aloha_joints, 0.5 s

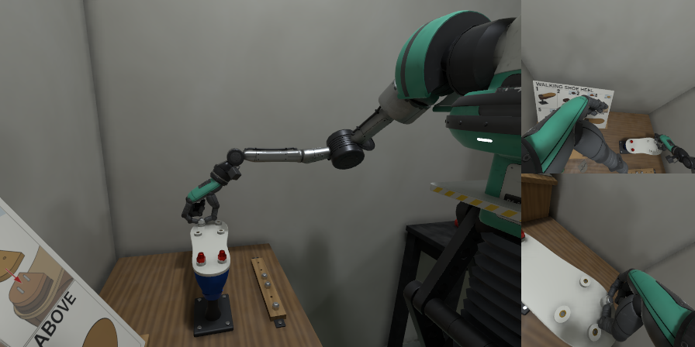R joints 15 42 -6 76 48 -53 -9, 521 -443 169, -1 0 -100, 100 4 -1, 6, tips 18 32 106, 18 63 108, 6 43 74, -10 40 66, -22 39 60. L joints 71 18 -25 100 57 -106 85, 498 31 646, -4 -73 -68, -93 -22 29, 96, tips 15 12 123, 21 -106 124, 4 -106 125, -13 -107 122, -28 -104 102. Torso joints 428. Base. Camera 514 262 494, -23 -94 -24, -97 23 2
[1.232, 0.313, -0.437, 1.739, 0.990, -1.841, 1.490, 1.00, 0.015, 0.012, 0.123, 0.021, -0.106, 0.124, 0.004, -0.106, 0.125, -0.013, -0.107, 0.122, -0.028, -0.104, 0.102, 0.253, 0.735, -0.109, 1.321, 0.836, -0.930, -0.163, 0.06, 0.018, 0.032, 0.106, 0.018, 0.063, 0.108, 0.006, 0.043, 0.074, -0.010, 0.040, 0.066, -0.022, 0.039, 0.060, 0.428, 0.000, 0.000, 0.000]

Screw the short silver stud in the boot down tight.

[1.232, 0.314, -0.436, 1.740, 0.991, -1.842, 1.490, 1.00, 0.015, 0.012, 0.123, 0.021, -0.106, 0.124, 0.004, -0.106, 0.125, -0.013, -0.107, 0.122, -0.028, -0.104, 0.102, 0.280, 0.508, -0.076, 1.420, 0.044, -1.243, 0.858, 0.00, 0.018, 0.038, 0.103, 0.019, 0.054, 0.104, 0.006, 0.043, 0.069, -0.010, 0.040, 0.061, -0.020, 0.039, 0.055, 0.428, 0.000, 0.000, 0.000]
